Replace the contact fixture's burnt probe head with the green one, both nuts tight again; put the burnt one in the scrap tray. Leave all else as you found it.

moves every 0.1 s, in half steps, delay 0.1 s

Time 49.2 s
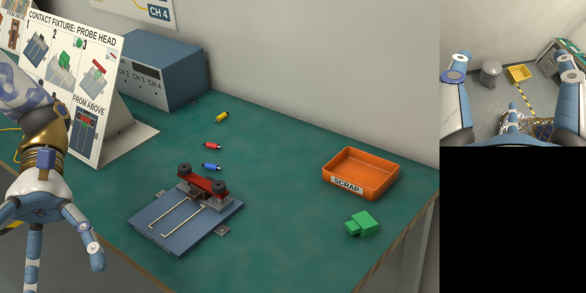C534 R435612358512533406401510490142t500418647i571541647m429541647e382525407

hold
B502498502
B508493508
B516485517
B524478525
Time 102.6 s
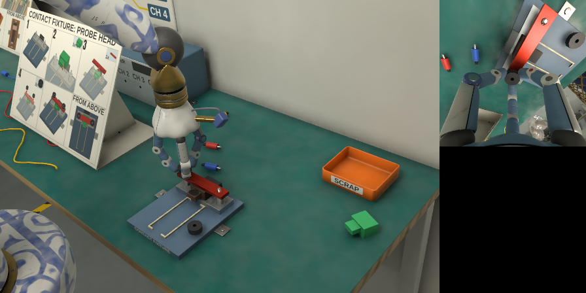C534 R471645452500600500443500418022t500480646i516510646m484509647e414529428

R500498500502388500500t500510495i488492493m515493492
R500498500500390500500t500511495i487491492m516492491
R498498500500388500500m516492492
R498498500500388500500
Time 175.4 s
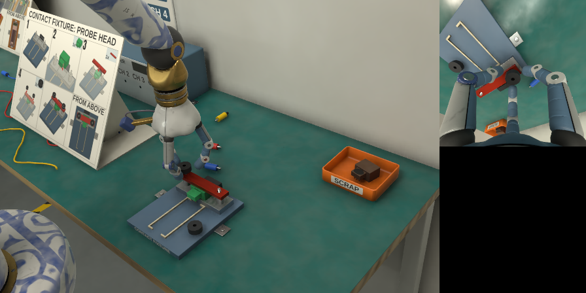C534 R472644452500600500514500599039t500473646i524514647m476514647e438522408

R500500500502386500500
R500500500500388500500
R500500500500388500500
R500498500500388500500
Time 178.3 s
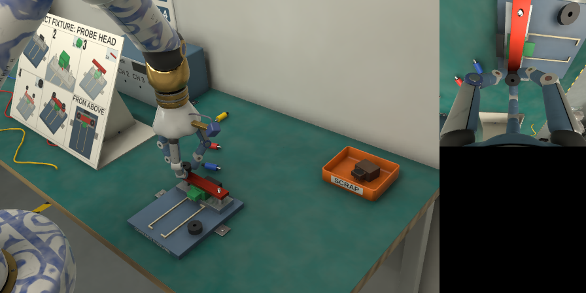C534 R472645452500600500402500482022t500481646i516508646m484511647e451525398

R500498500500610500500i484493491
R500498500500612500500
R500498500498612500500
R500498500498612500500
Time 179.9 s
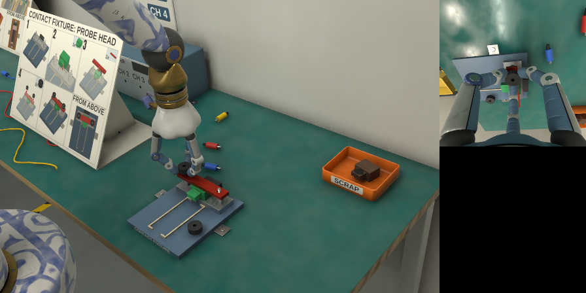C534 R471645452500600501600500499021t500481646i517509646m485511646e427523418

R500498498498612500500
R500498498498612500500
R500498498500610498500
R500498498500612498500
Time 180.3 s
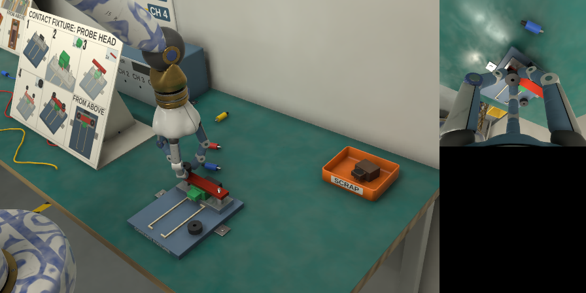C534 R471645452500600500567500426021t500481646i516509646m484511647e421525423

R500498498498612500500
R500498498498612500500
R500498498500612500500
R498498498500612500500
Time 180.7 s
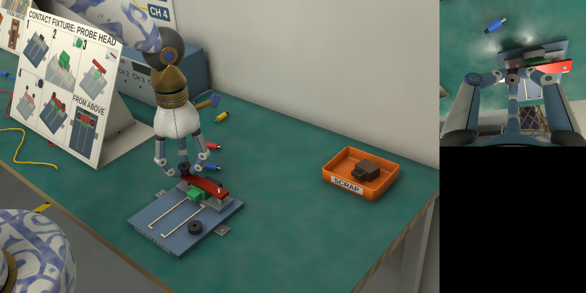C534 R472645452500600500490500400021t500481646i516509646m484510647e415529428

R500498498500612500500
R500498498498612498500
R500498500498604498500t501513494i484494492m517489490
R500498500500566500500
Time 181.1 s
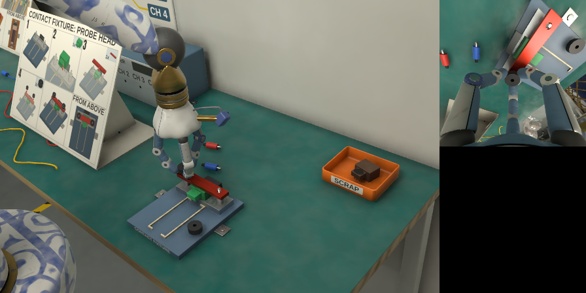C534 R471645452500600500420500440021t500481646i516509646m484510647e409533433

R500498500500524500500
hold
R500498500500500500500
Rt501510496i488495494m513491493
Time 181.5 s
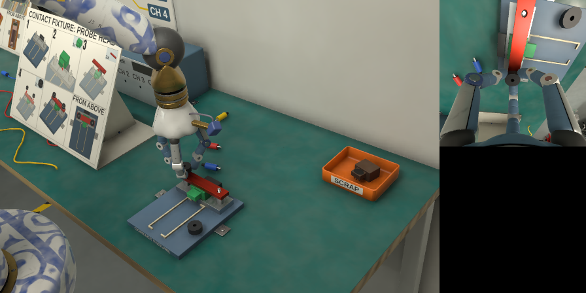C534 R471645452500600500410500457021t500481646i516509646m484511647e409534434

R500498500500498500500t500503499i496498498m505497498
R500496500500492500500t500499500i501500500m499500500
R500496500500474500500t500499500i501501500m499501500
R500498500500452500500t500498500i501501500m499501500
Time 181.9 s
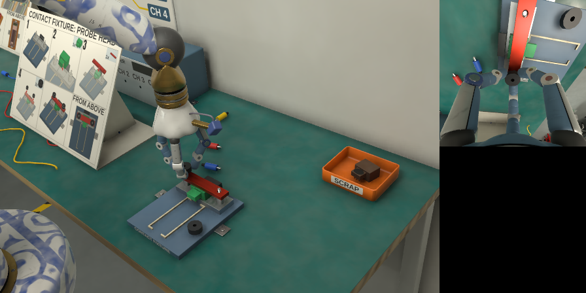C534 R471645452500600500412500452025t500480647i517510647m483511647e409533433

R500498500500424500500t500498500i501501500m498501500
R500498500500400500500t500494500i505503500m495503500
R500498498500388500500t500494500i507503500
R500500500500388500500i505503500
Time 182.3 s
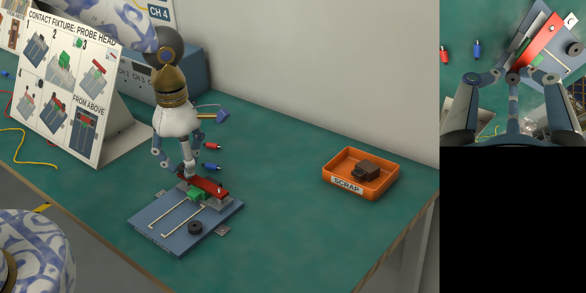C534 R472644452500600500455500411032t500475647i520512647m479513647e414529429

R500500500500386500500m498500499
R500500500500386500500
R500498500502388502500
R500500498500388502500
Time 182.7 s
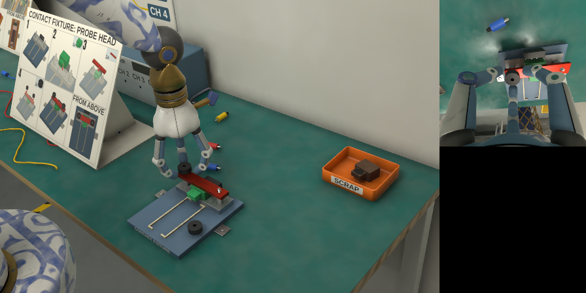C534 R471645452501600500537499407039t500472647i524514647m477514646e420525423

R500500500500388500500
R500500500500388500500
R500498500502386502500
R500498498502386502500
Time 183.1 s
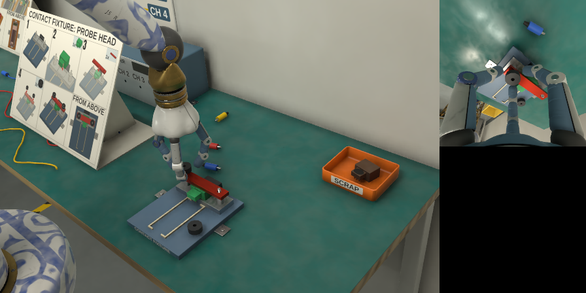C534 R472645452501600500594499465039t500472647i524514647m476514646e426523418

R500500500500388500500e522494482
R500500500500388500500
R500500500500388500500
R502498500502386502500
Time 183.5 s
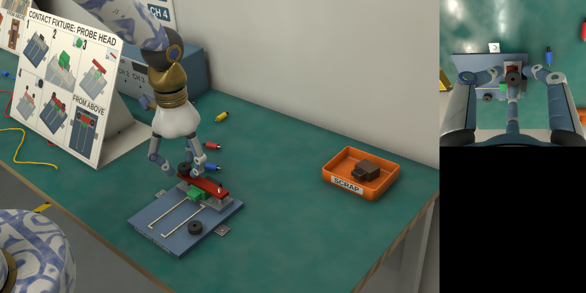C534 R472645452500600500588500547039t500472647i524514647m476514646e432522414

R500500500500388502500
R500500500500388500500
R500500500502386500500
R500500498502388500500
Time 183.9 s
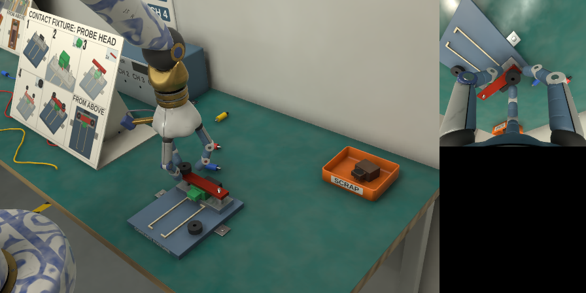C534 R472645452500600500523500597039t500472647i524514647m476514646e438522408

R500500498500388500500
R498500500500388500500
R500500502500390500500
R500500500500390500500
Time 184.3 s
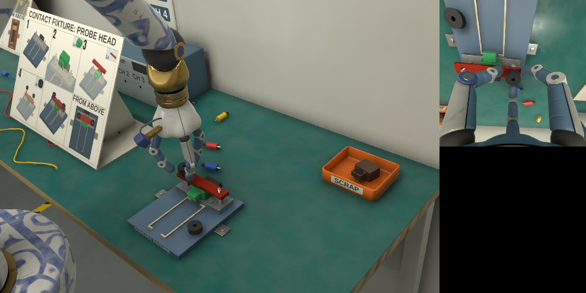C534 R472645452500600500443500582039t500472647i524514647m476514646e444523404

R500498500500388500500
R500500498500386500500
R500500500502386500500
R500500500502388502500
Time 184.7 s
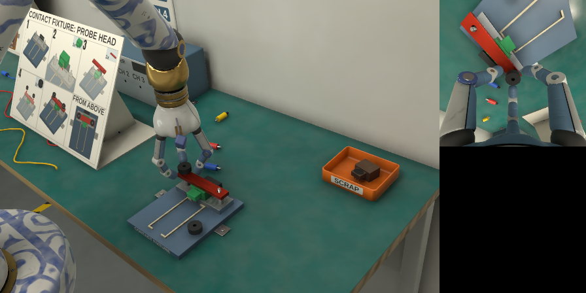C534 R472645452500600500401500512039t500472647i524514647m476514646e450525399

R500500500500390500500
R500500500500388500500e522510482
R498500500500388500500
R500500500502396500500
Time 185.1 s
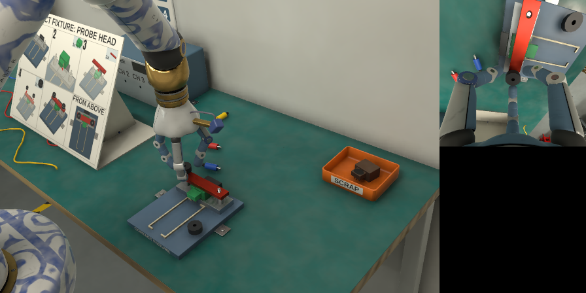C534 R472645452500600499424500434039t500472647i524514647m476514646e455528394

R500498500502434500500
R500498500500476500500
R500500500500496500500
hold
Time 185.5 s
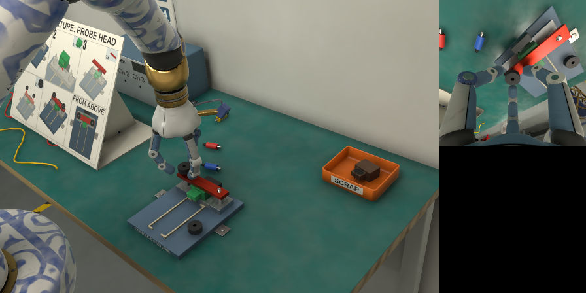C534 R472645452500600499456500410039t500472647i524514647m476514646e457529392

hold
R500500500t500503500i497498500m502499500
R500502500500502500500t500505500i495497500m504498500
Rt500505500
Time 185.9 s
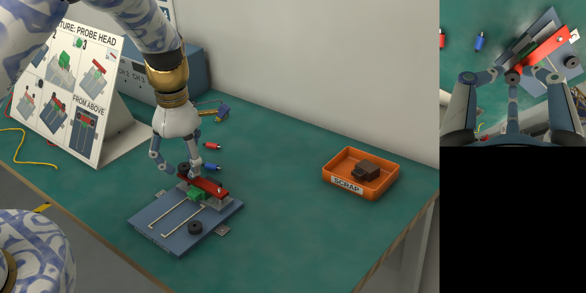C534 R472645452500600500456500410035t500475647i522513647m478513646e458529392

R500500500500504500500t500505500i495497500m504498500
R500500500500508500500t500505500i495497500m504497500
R500500500500514500500t500505500i495497500
R500500500500532500500t500503500i495497500m504497500
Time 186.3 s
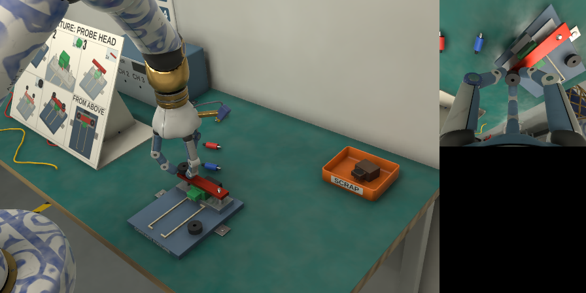C534 R472645452500600500451500413025t500480647i517510647m482511647e457529393

R500500500500554500500t500503498i496497497m504498498
R498500500500580500500t500508496i490494494m510494495
R500500500498600500500t500513493i484492490m515490491
R500498500498610500500t500514494i483492491
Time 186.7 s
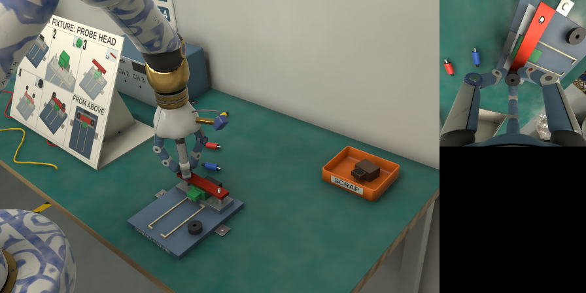C534 R472645452500600500412500452022t500481646i517508646m483511646e453526396

R500498500500612500500t500513494m514490492
R500498500500610500500
R500498500498612500500i483492491
R500498500498612500500
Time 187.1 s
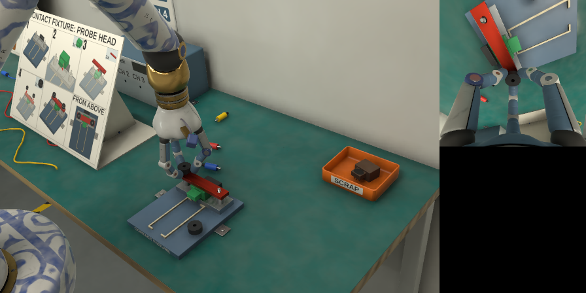C534 R472645452500600500406500533021t500482646i516509646m484511646e447524401

R500498500500610500500
R500498500500610500500
R500498500498612500500
R502498500498612500500
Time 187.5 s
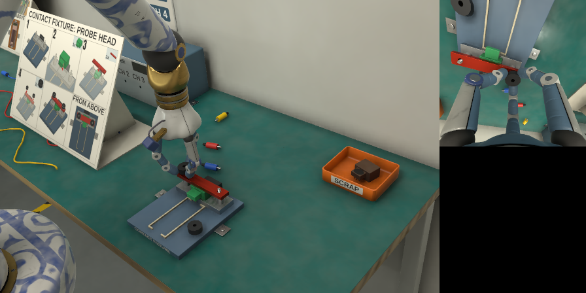C534 R472645452500600500461500592021t500482646i516509646m484511646e442523406

R502498500500612500500
R502498500500610500500
R502498500500612500500
R502498500498612500500
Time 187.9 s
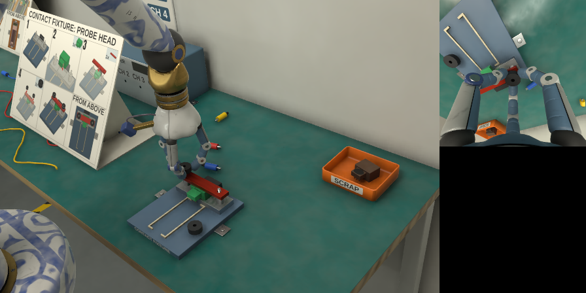C534 R471645452499600501542500591021t500481646i516509646m484510646e436522410

R500498500498612500500
R500498500500612500500i482493491m513489492
R502498498500612500500
R502498498498612500500
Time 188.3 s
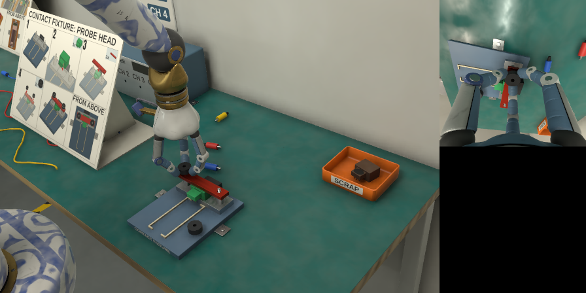C534 R471645452500600501595500530021t500481646i516509646m483510646e430523415

R500498498498610500500
R500498498498612498500
R500498498500612498500
R500498498500612500500
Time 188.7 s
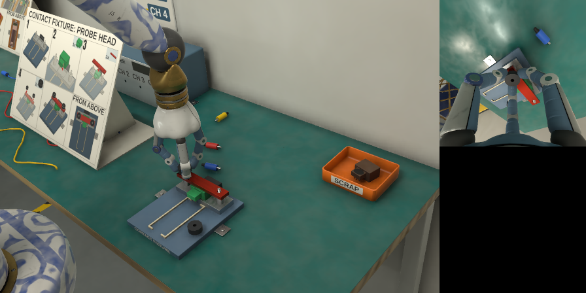C534 R472645452500600500586500449021t500481646i516509646m483509646e424524420

R500498498500610500500
R500498498498612500500
R498498498498612500500i484493492m515491492
R498498500498612500500
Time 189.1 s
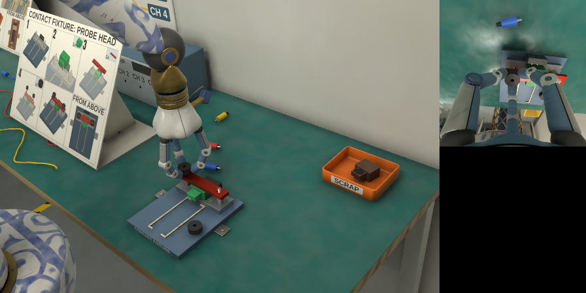C534 R472645452500600500521500402021t500481646i515509646m483509646e418527426

R498498498500612500500
R500498500500612498500e464522528
R500498500498612500500
R500498500498612500500
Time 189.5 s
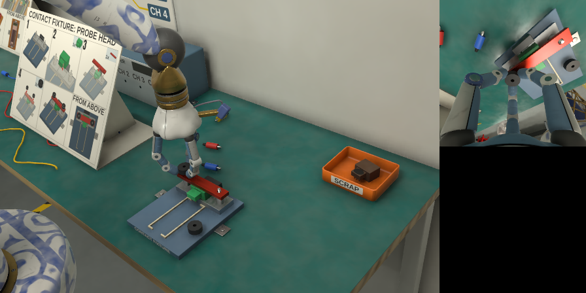C534 R472645452500600500441500419021t500482646i515510646m483510646e412532431

R500498500500602500500
R500498500500566498500
R500498500500524500500i484491491
hold
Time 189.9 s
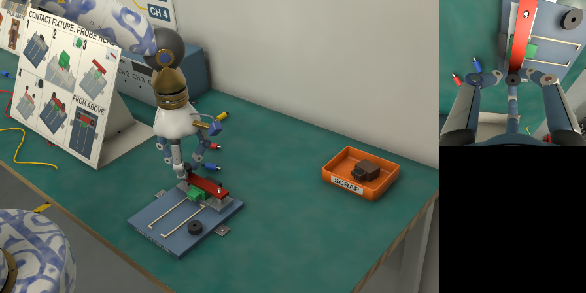C534 R471645452500600500410500457021t500482646i515510646m483510646e408535434

hold
R500496500500496500500t500509496i488493494m512493494
R500496500500492500500t500503499i496498498m504498498
R500496500500476500500t500499500i501500500m499500500
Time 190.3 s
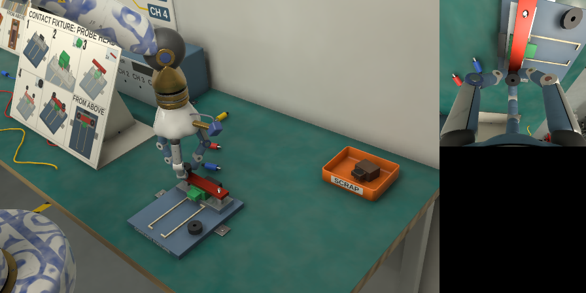C534 R472645452500600500411500454022t500481646i516510647m482510646e409534434

R500496500500452500500t500499500i501500500m499501500
R500496500500424500500t500498500i501500500m499501500
R498498500500400500500t500498500i502501500m499501500
R500500500500388500500t500495500i506503500m496503500
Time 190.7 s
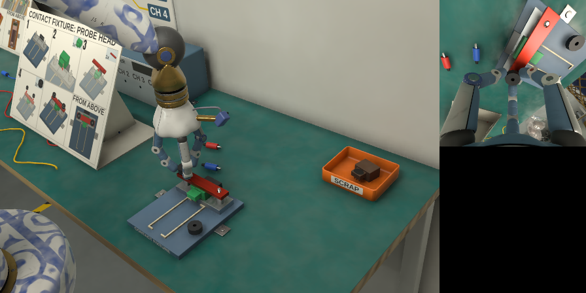C534 R471645452500600500446500416027t500479647i518511647m481511646e412531431

R500500500500386500500t500494500i506503500
R500500500500388500500
R498498500502388500500
R500500498502386502500
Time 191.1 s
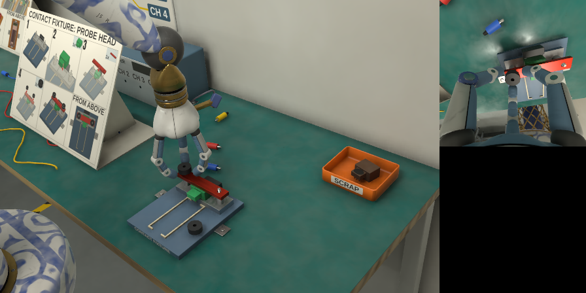C534 R471645452501600500537500407038t500473647i524514647m477514647e418527425

R500500498500388502500
R500500500500388500500
R500498500502388500500
R500498500502388500500
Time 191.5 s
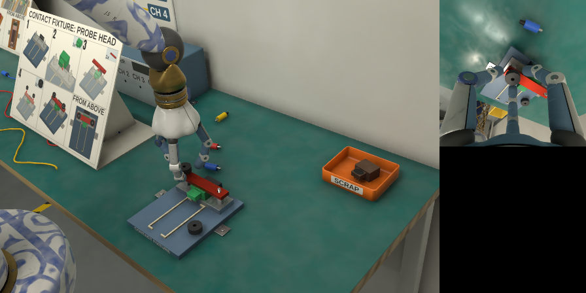C534 R472645452500600501594500466039t500473647i524514647m477514647e425524420

R500500500500388500500
R500500500500388500500
R500500500500388502500
R500500500500386502500
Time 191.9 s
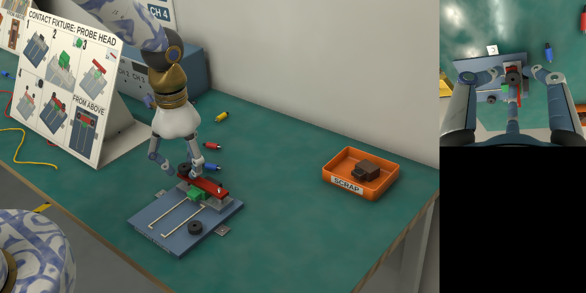C534 R471645452500600500593500538039t500473647i524514647m477514647e431523415

R500500500500388500500
R500498500502388500500
R500498498502388502500
R500500498500388500500
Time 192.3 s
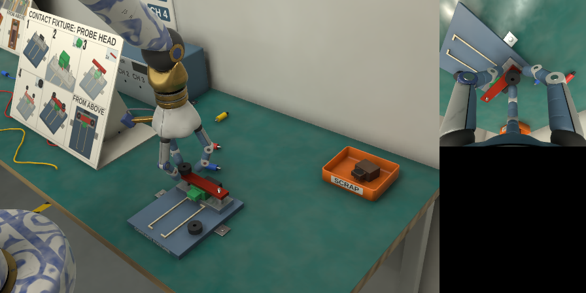C534 R472645452500600500534500594039t500473647i524514647m477514647e437522409

R500502500500388500500
R500500500500388500500e521504483
R500500500500386500500
R500500500500386500500
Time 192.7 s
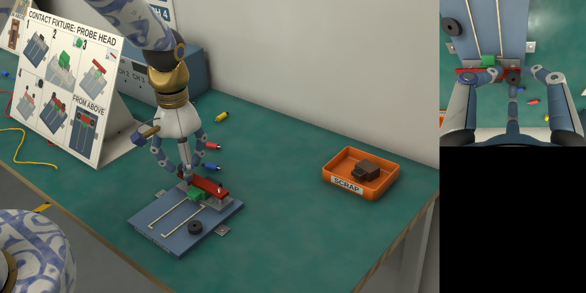C534 R472645452500600500443500582039t500473647i524514647m477514647e442523406

R500500500502388500500
R500498500502388500500
R500498500500388500500
R500500500500388500500
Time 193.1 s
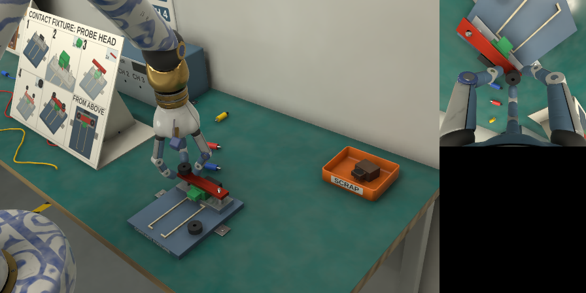C534 R472645452500600500403500523039t500473647i524514647m477514647e448524400

R500500500500388500500
R500500500500388500500
R500500500502388500500
R500500500502386500500
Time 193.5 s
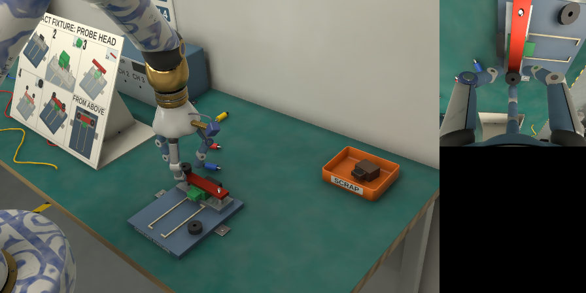C534 R472645452500600500418500443039t500473647i524514647m477514647e454527395

R500500498500394500500
R500500500500434500500
hold
hold
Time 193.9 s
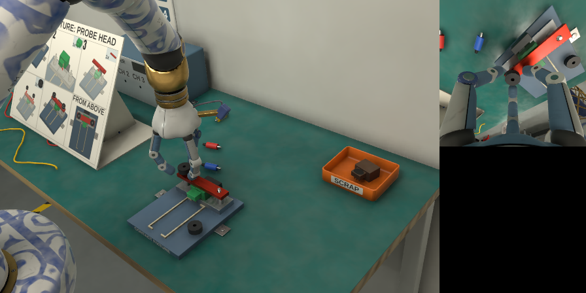C534 R472645452500600500456500410039t500473647i524514647m477514647e458529392

hold
Rt500505500i495497500m504497500
R500502500
R500502500500502500500t500505500i495497500m504497500
R500500500500504500500t500505500i495497499m505498500
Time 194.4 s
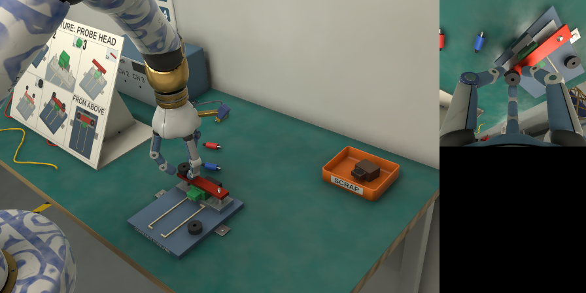C534 R472645452500600500456500410030t500477647i520512647m479512647e458529393

R500498500500508500500t500505500i495497499m505498500
R500500500500514500500t500505500i495497500m505498500
R500500500500532500500t500503498i496498498m503498498
R498500500500554500500t500508496i489494494m510494494
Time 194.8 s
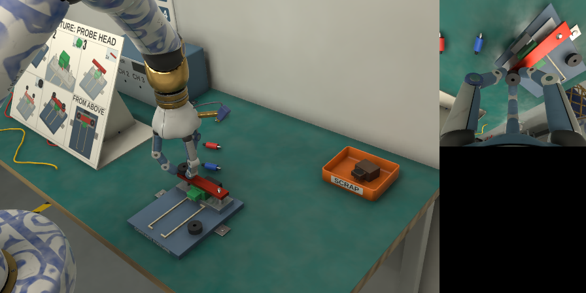C534 R472645452500600500448500415024t500481647i517510648m483511647e457529393

R498500500500582500500t500513493i483491490m516489490
R500500500500604500500t500514493i481490489m517489490
R500498500498614500500i482491490m516489491
R500498500498616502500
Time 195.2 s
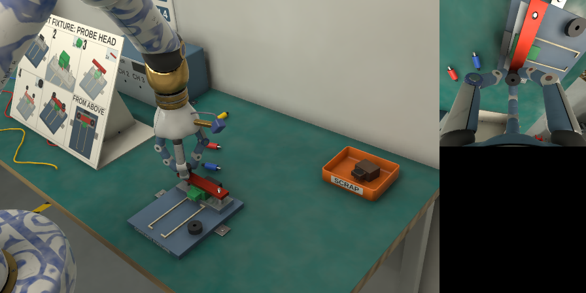C534 R472646452500600500407500463021t500481646i517509646m484510646e452526398

R500498500500618500500
R500498500500616500500i482492490m515489491
R500498500498614500500
R500498500498616500500
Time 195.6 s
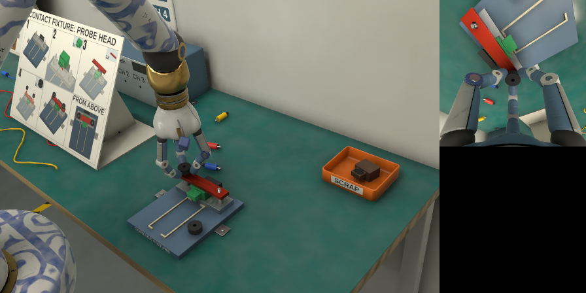C534 R472645452500600500412500548021t500481646i517509646m484510646e446524403

R500498500498616500500
R500498500500618500500
R500498500500616500500
R500498500500616500500
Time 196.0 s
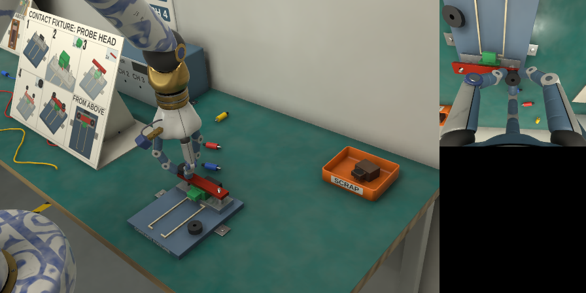C534 R472645452500600500480500598021t500481646i516509646m484510646e440523407

R500498500498616500500
R500498500498616500500
R500498500500616500500
R500498500500618500500
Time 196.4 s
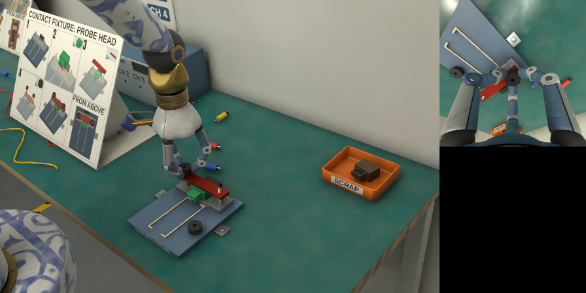C534 R471645452500600500562500579021t500481646i516509646m484509646e434523412

R500498500500616500500
R500498500498616500500
R500498500498616500500e464506530
R500498500500618498500
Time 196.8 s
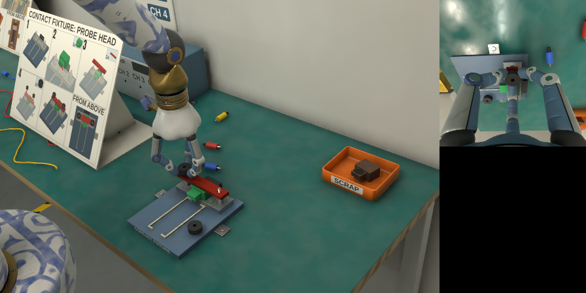C534 R471645452500600500600500504021t500481646i516509646m484509646e427524418

R500498500500616498500
R500498500500616500500
R500498500498616500500t500511495i484494493m512490493
R500498500498616500500m512489493
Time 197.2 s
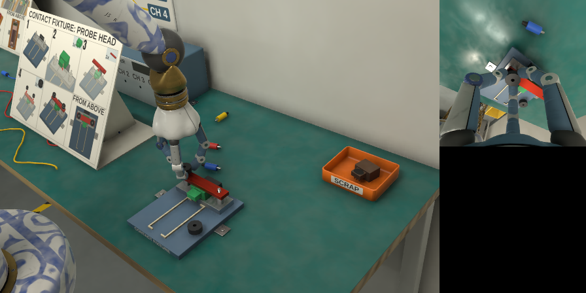C534 R471646452500600500568500426021t500481646i517508646m484510646e421526424

R500498500500618500500t500512495i483494492m513489492
R500498498500618498500t500513494i481492490m515488491
R500498500498616498500t500511495i484495492m512488493
R500498500498614500500
